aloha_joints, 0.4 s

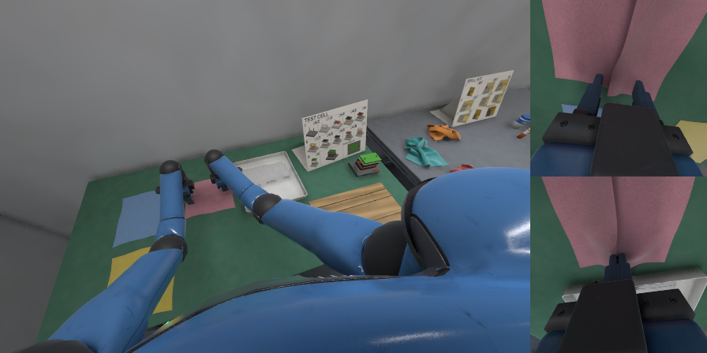R joints -25 41 50 0 -91 -65, 608 33 855, 0 0 -100, 100 0 0, 2. L joints -1 30 66 0 -96 -89, 615 205 842, 0 0 -100, -100 0 0, 50. Torso joints 697. Base. Head -17 54. Camera 100 -22 1613, 55 -17 -81, -30 -95 0
[-0.020, 0.531, 1.151, -0.002, -1.680, -1.549, 0.54, -0.438, 0.713, 0.873, 0.004, -1.587, -1.132, 0.02, 0.697, 0.000, 0.000, 0.000, -0.302, 0.951]

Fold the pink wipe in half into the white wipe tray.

[-0.019, 0.522, 1.146, -0.001, -1.667, -1.550, 0.54, -0.439, 0.716, 0.848, 0.004, -1.564, -1.132, 0.00, 0.697, 0.000, 0.000, 0.000, -0.303, 0.951]
